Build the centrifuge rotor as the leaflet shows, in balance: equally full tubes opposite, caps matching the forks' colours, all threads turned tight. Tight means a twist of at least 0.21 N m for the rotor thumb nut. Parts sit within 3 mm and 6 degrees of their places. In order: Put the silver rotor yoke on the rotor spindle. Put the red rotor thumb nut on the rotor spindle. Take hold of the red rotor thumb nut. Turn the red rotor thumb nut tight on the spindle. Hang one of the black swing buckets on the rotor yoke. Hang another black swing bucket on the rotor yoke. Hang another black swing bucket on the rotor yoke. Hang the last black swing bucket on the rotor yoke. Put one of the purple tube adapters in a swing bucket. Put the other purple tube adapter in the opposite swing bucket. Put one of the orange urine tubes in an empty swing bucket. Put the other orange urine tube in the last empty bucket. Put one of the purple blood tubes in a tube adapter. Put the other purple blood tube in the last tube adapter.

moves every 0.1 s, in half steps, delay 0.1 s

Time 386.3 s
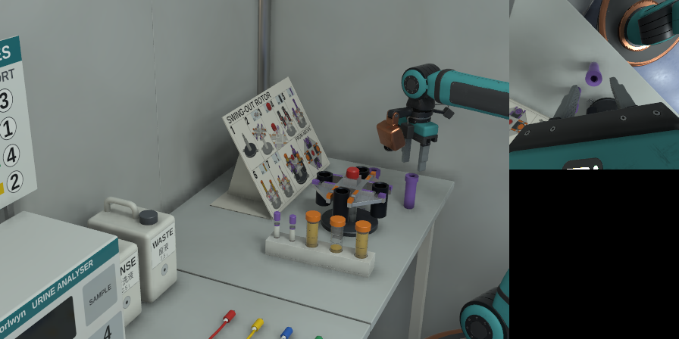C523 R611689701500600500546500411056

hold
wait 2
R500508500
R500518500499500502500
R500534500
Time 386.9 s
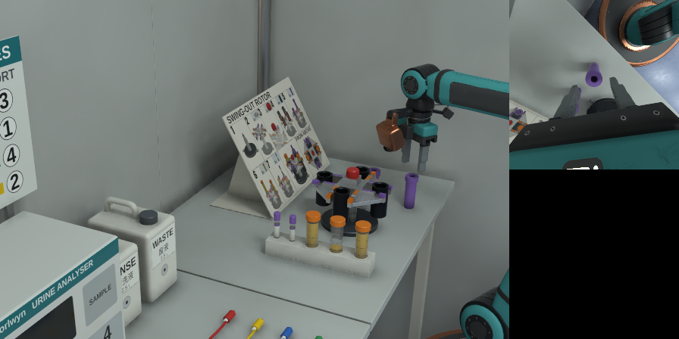C523 R611690701500600501546500411056

R503542499
R503542499
R503536499500500500495
R501526498
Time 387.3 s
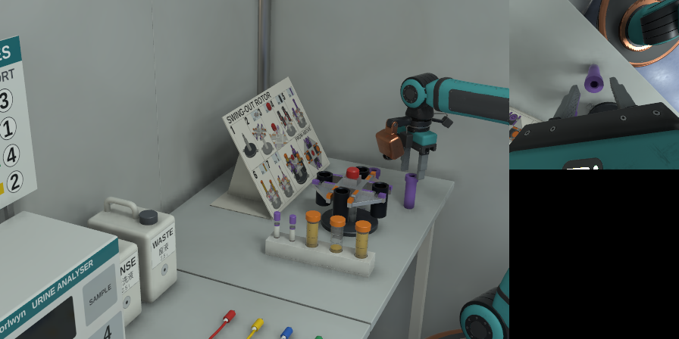C523 R611695701500600500546500411056

R500516500
R500508500
hold
hold
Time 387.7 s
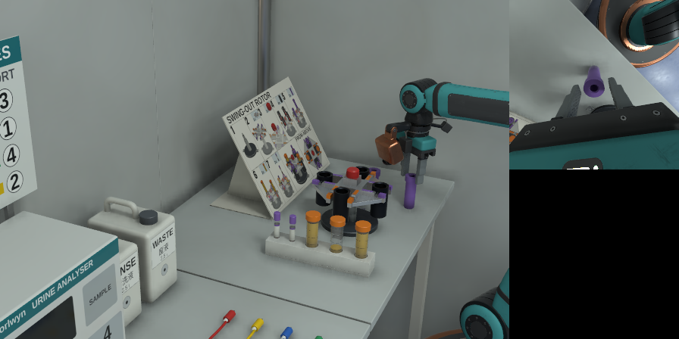C523 R611699701500600500546500411051

R501498498500500500477
hold
hold
hold
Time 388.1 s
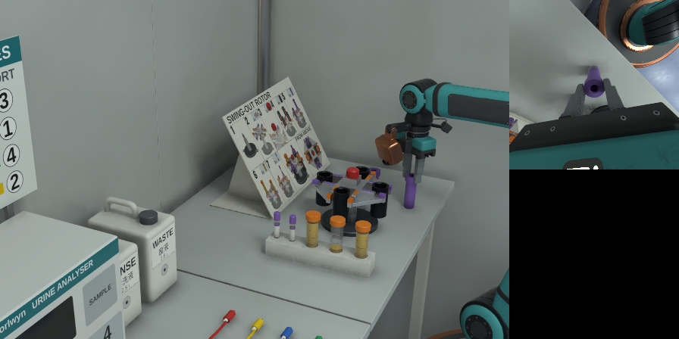C523 R611699701500600500546500411035

hold
R502498501500500500492
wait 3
R501490498
R501478498500502500500
R498460495500508500500
R493442492500518500500
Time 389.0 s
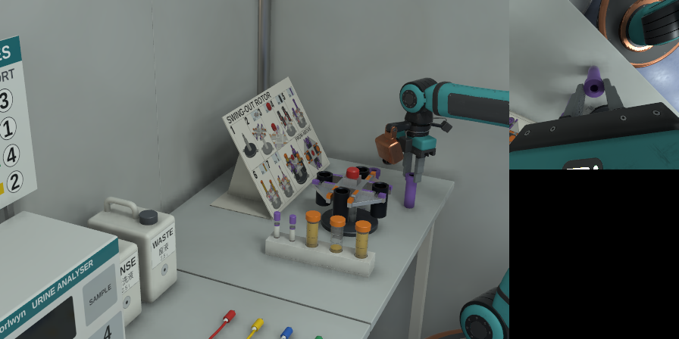C523 R611699701500600500546500411034

R485422481500528500500
R476408471500536500500
R466398457500542500500
R457394448499544502500
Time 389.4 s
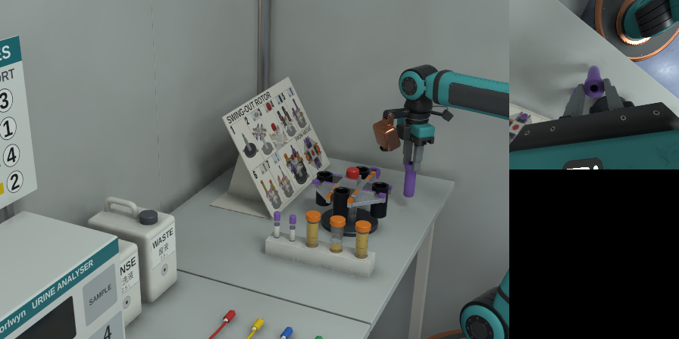C523 R609688699500600500534500406034

R451398440499546502500
R446404432500548502500
R438416423500548502500
R434428417498548502500
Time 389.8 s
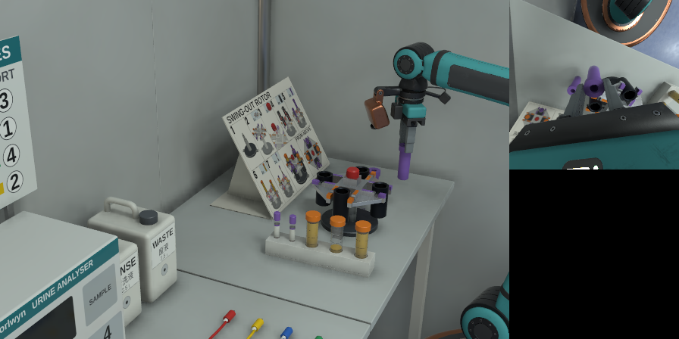C523 R602671690500600501510501400034

R432450414498544502500
R435472418498542500500
R444494427498536500500
R454508440498528500500
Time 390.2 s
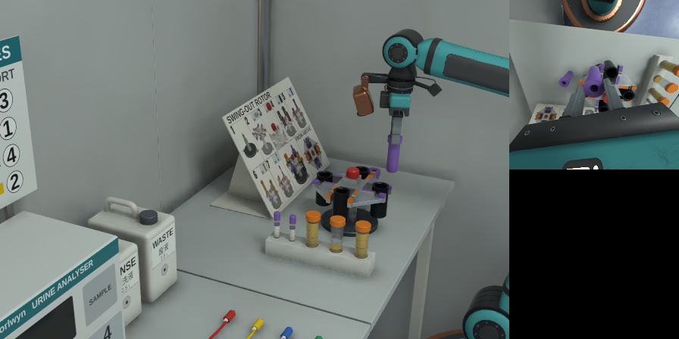C523 R591662677500600501485501401034

R467512458498520502500
R478512470498514500500
hold
hold
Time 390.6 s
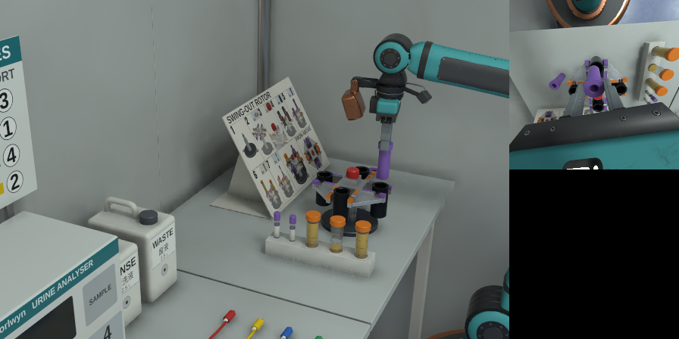C523 R585663670500600500472500404034

hold
hold
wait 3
R500502500501500502500
R500506500
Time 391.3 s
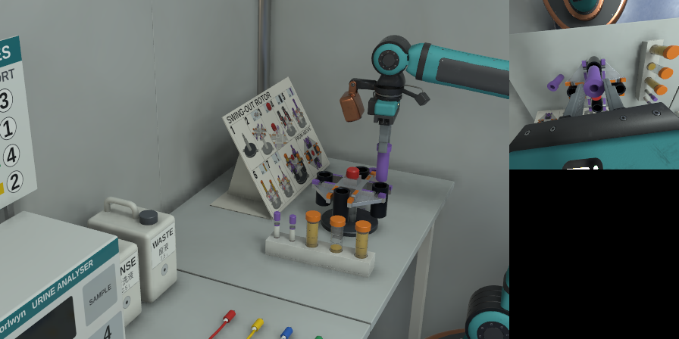C523 R584664668500600500470500405034

R502512499
R501518497
R501520497
R501524497
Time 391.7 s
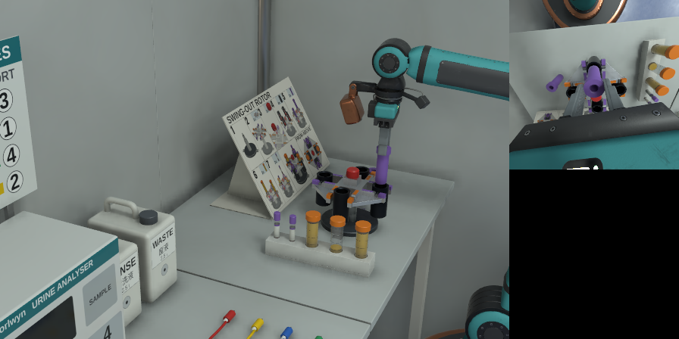C523 R584666668499600500470500405034

R502528499
R502538499
R502550499
R502560499
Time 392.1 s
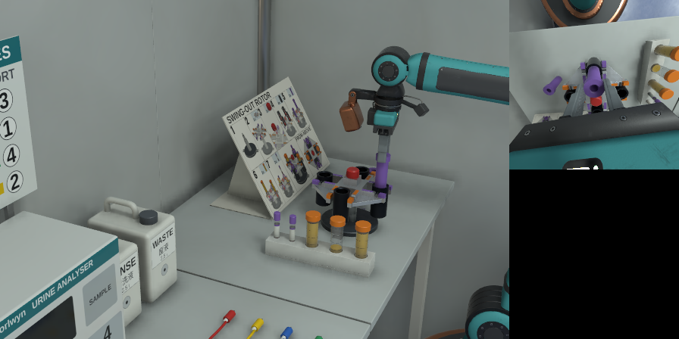C523 R584671668499600500470500405034

R502564499
R502564499
R502556499
R502546499
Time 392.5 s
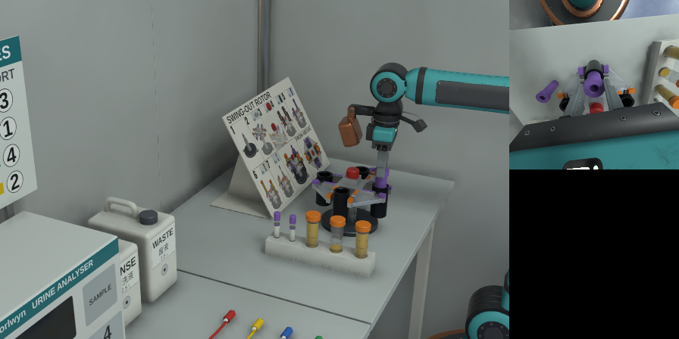C523 R584682668499600500470500405034

R502532499
R501520497
R501510497
hold
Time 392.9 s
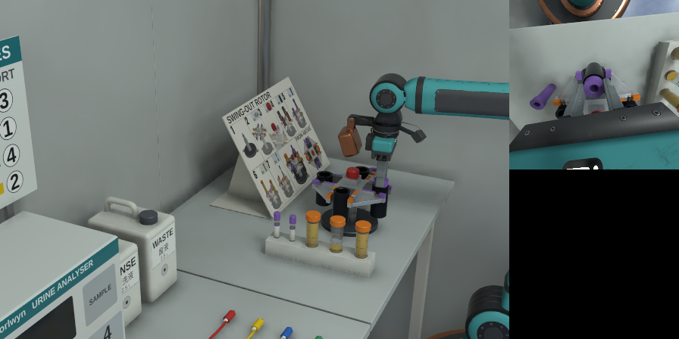C523 R584687668499600500470500405034

hold
hold
R500500500500500500512
hold
hold
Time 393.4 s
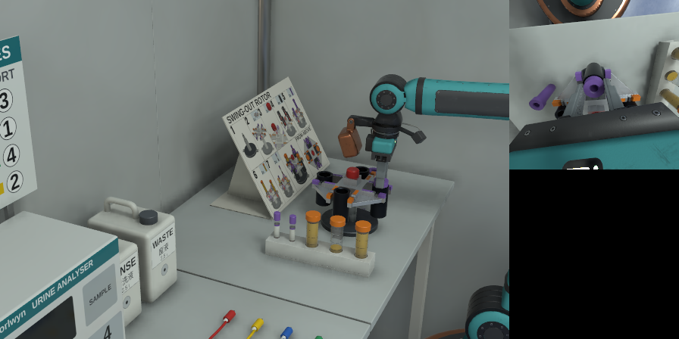C523 R584688668499600500470500405035

R502498499
R502494499
R502484499
R502474499
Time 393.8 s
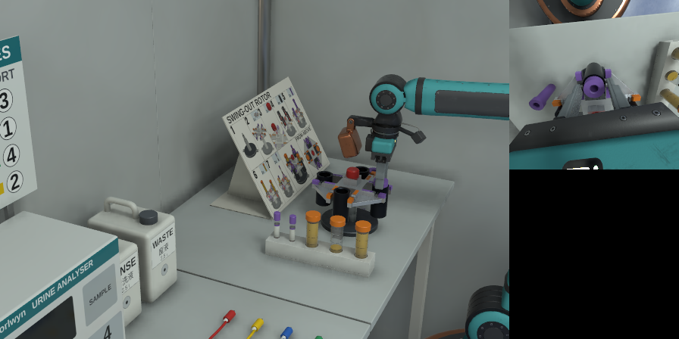C523 R584688668499600500470500405046

R501464502
R504458511
R507454527
R513458553500500500510
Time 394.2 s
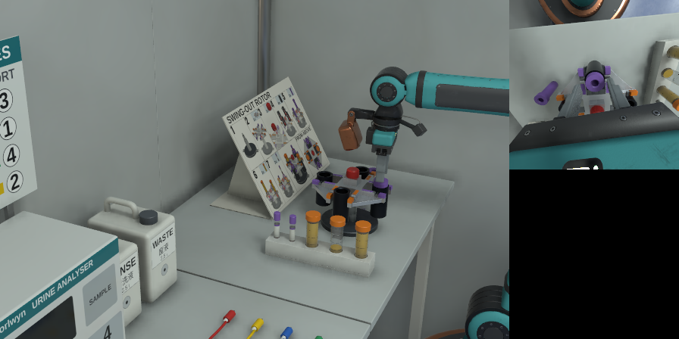C523 R584682669499600500470500405046

R518464582
R523478604
R525492618
R522510623
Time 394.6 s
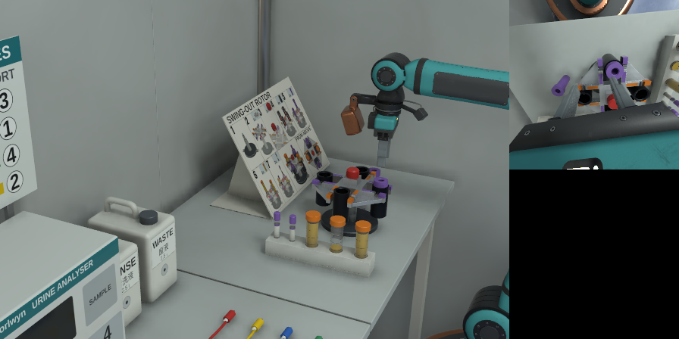C523 R586677680499600500470499405056

R519524624
R512538616
R503548600503500497500
R495550577
